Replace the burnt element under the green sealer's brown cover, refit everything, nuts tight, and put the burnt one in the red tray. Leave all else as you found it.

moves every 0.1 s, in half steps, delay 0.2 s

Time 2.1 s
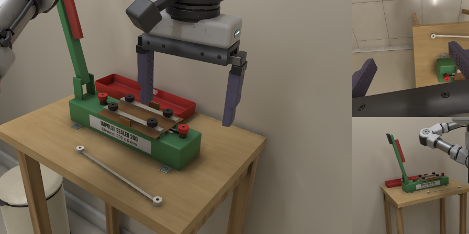C529 R508554352501600500410501543110e444519413

hold
B499497500
B498489500
B497480500
B496474500
B496474500
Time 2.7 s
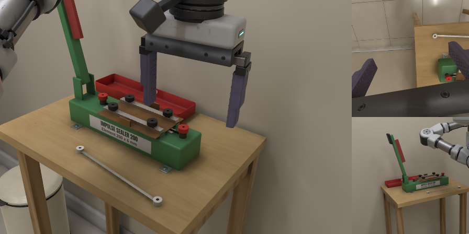C529 R510554350501600499410501543110e445519411

B497481500
B499491500
hold
hold
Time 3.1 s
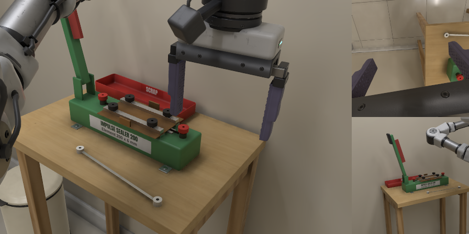C529 R518554344501600500410501543110e454519405

hold
hold
hold
hold
R494508515500500500460
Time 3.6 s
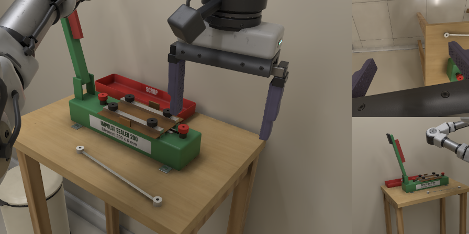C529 R518554344501600500410501543110e454519405

R488518534500498500460
R479530559499496498460e426510506
R471540577500494500500e407512503
R465544587500492500460e400518498
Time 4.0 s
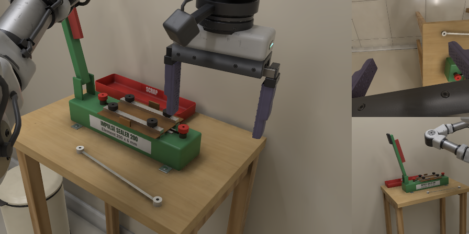C529 R517557350501600499409501542108e451522407

R466548591500492500460e404520493
R465548592500492500464e414530493
R465548592500494500500e423536491
R465548592500494500500e425514481
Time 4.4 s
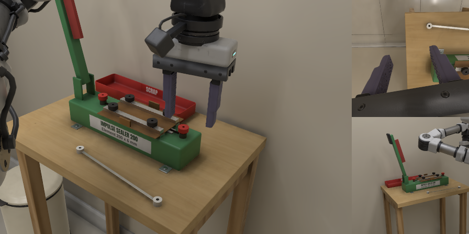C529 R510567369501600499407501537050e430525406

R465548592500492500500e433508478
R465546592501492502500
R466548591501492502500
R467546588502494499500
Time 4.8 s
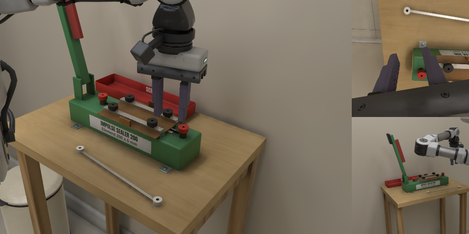C529 R502578390501600498405501532036e414530403

R470542583502494499500
R475536569501492502500
R481530555501492502500
R487522535500492500500
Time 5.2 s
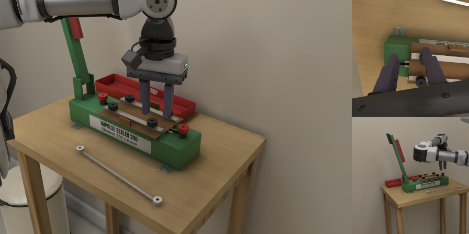C529 R496587409501600499404501527036e405538401

R491516522502494499500
R496508511502496499500
hold
R500500500
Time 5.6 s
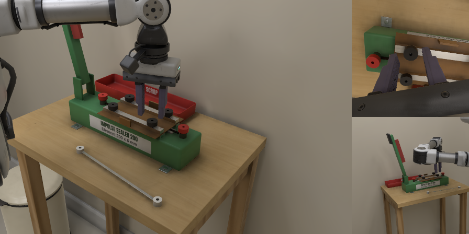C529 R493592416501600499402501522036e403541400

hold
R500502500
R502514503501500502500
R505528506
R505530504
R503522500
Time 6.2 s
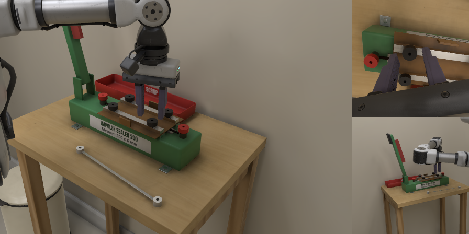C529 R493593416501600500402501521036e403541400

R500512500
R500504500
hold
R500500500500500500464
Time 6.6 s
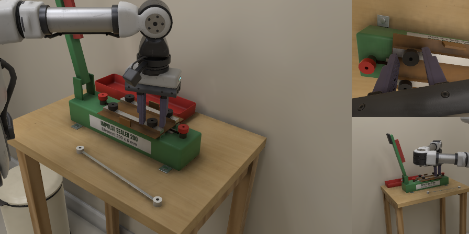C529 R494598417501600500402501521036e404544401

hold
hold
hold
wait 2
R500500500502498499500
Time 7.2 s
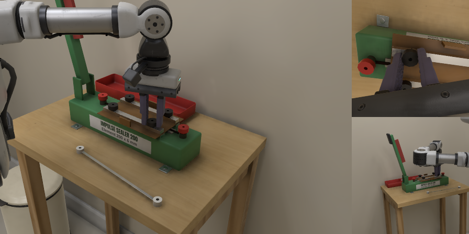C529 R494598417501600500402501521023e404544401

R500500500502486499500
R500500500500468500500
R500500500500436500500
R500500500500408500500
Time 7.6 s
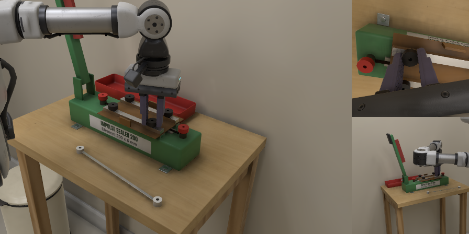C529 R494598417501600500401501514022e404544401

R502500499500396500500
R502500499500394500500
R502500499500392500500
R500500500500392500500
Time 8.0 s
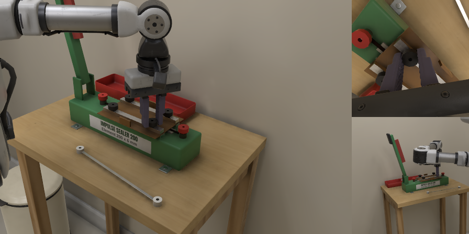C529 R494598417501600500414501449022e404541401

R500500500500392500500
R502500499500392500500e503494500
R502500499500394500500
R502500499500394500500
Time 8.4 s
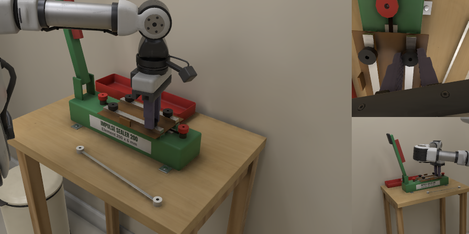C529 R494598417501600500479500402022e404538400

R500500500500392500500
R501500502500392500500
R501500502500392500500
R501500502500392500500
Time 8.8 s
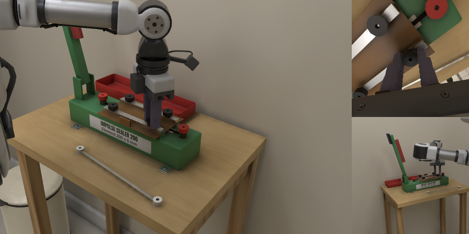C529 R494598417501600500556500417022e404535400

R501500502500394500500
R501500502500394500500
R501500502500392500500
R501500502500392500500
